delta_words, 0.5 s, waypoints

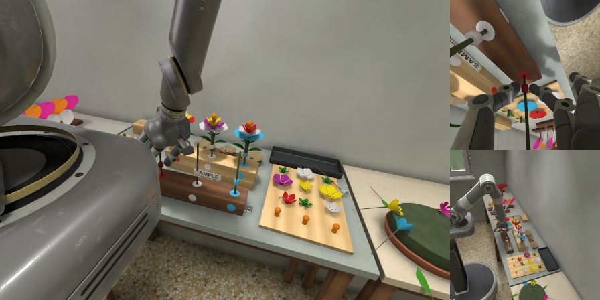R -158 353 535, -26 94 22, -77 -6 -64, 17, tips 0 -22 176, 30 95 176, 0 18 179, -30 95 176. Base. Camera 451, 4 49 87, 100 -8 0

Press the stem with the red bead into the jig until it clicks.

R left 1 up 6 away 1 tipnear 5 ccw 1 tipright 4 open 3t500499500i500527483m500502500r500526483 B500500500
